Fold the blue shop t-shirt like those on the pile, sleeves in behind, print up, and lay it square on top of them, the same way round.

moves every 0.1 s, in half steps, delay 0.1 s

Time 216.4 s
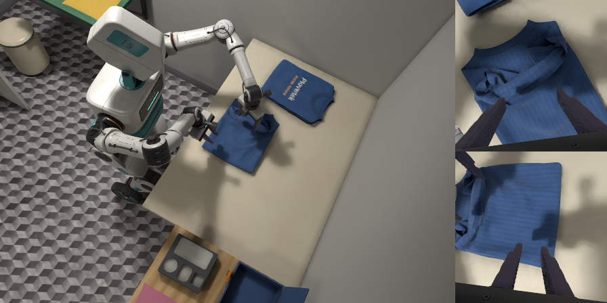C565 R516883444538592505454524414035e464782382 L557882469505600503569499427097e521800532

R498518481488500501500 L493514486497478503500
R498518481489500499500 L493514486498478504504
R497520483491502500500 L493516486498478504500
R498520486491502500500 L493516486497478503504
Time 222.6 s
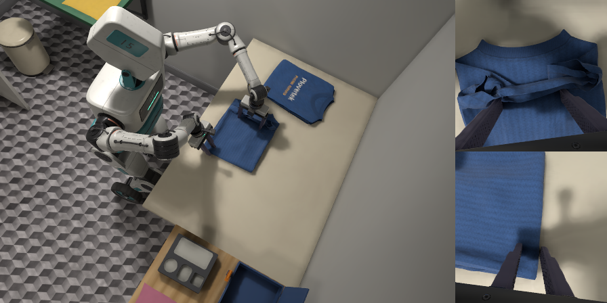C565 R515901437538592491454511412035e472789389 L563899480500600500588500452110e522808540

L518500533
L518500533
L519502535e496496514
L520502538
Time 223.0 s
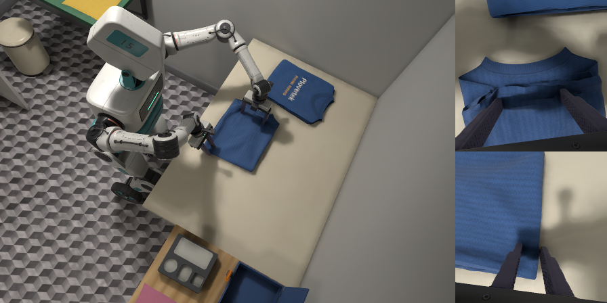C565 R515901437538592491453511412035e472789389 L567898488500600500588500453110e521809543

L521500536
L519500535
L516500527
L511500518
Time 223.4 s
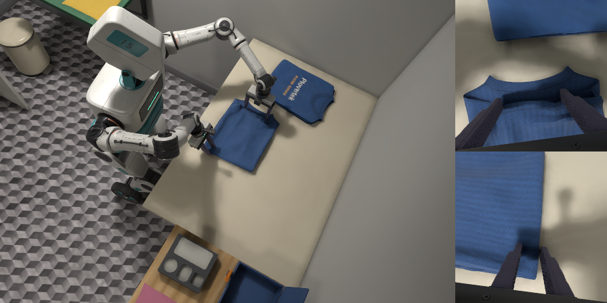C565 R515901437538592491453511412035e472789390 L571899496500600500588500452110e520809547

L505494509
L501486503
L501474498500502500500
L502464496
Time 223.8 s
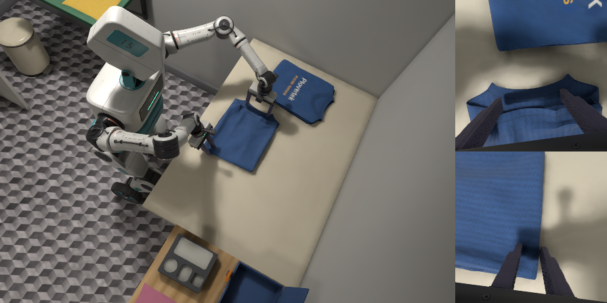C565 R515901437538592491453511412035e472789390 L572897497500600500588500452110e520808548

L503452495500502500500
L503444495500504500500
L501436494
L501436494
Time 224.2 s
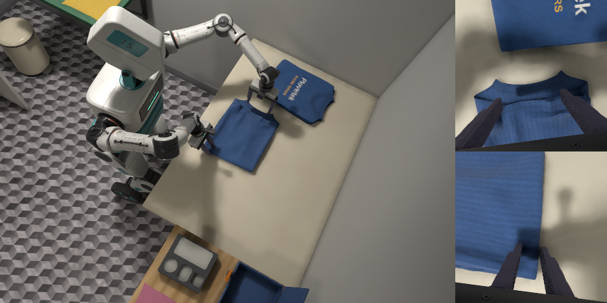C565 R515901437538592491453511412035e472789390 L572886496500600499587500450110e519804548

L500460496
L501488498
hold
hold
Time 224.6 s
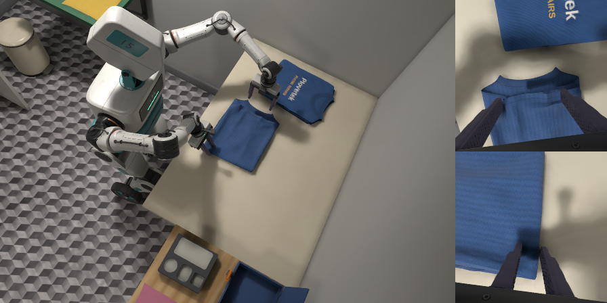C565 R515901437538592491453511412035e472789390 L572878496500600499587500450110e518802547

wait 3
L503502499
hold
R500504500 L501500498500502500500
hold
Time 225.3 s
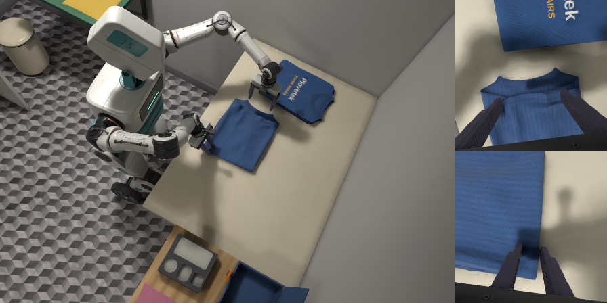C565 R515901437538592491453511412035e472789390 L573879495500600499587500450110e518802547

L500500500
L501500487501506498495
L502498461502518496500
L504498443501526494489
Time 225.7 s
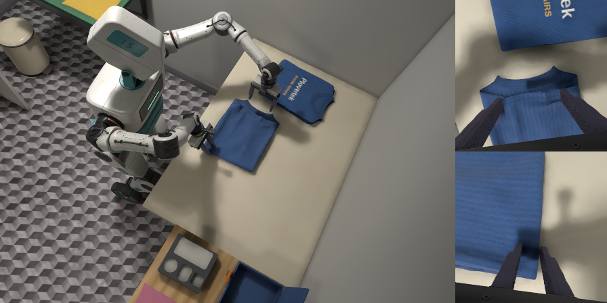C565 R515901437538592491453511412035e472789390 L573878492501600500583499444105e519802544

L504498438501528494500
L503498440501528494494
L503498440500528491500
L502498444500528491494
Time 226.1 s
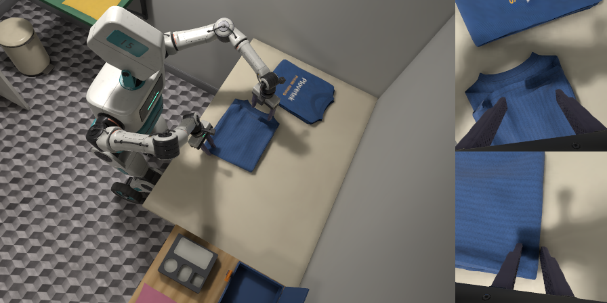C565 R515901437538592491453511412035e472789390 L574878478507600500569495428093e521802535

L501498445501528494500
R501504498 L499498445501528494495
L499500445499528493500e501494465
R500504500 L497500448499528493494
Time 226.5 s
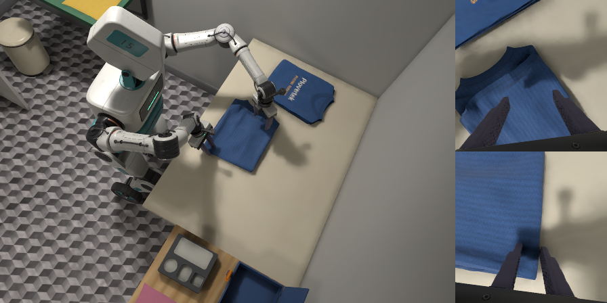C565 R515901437538592491453511412035e472789389 L574878466511599498552492415082e522801528

L495498449501528494500
L492500450499528493494
L490500454499528493500
R500506500 L489500457502526492496
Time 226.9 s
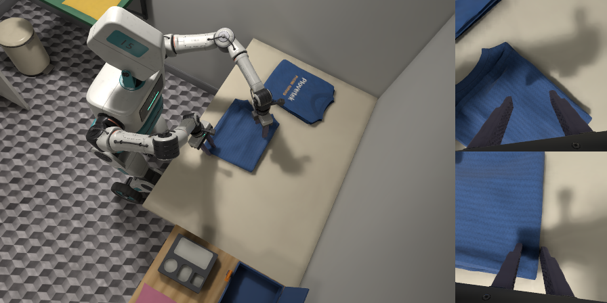C565 R515901437538592491453511412035e472789389 L572877456516599495532490406070e522801522

L487502457503524493500
L486504458505522494497
L485506460505522494500
L485508460504522491496
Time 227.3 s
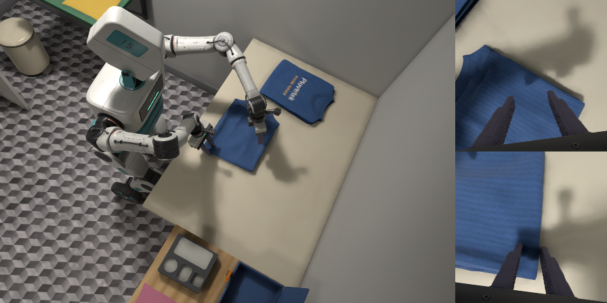C565 R515901437538592491453511412035e472789390 L569878447520598496515493401063e521801515

L485510460504524491500
L485512460505522494496
L486512463505522494500
L486514463503522493496
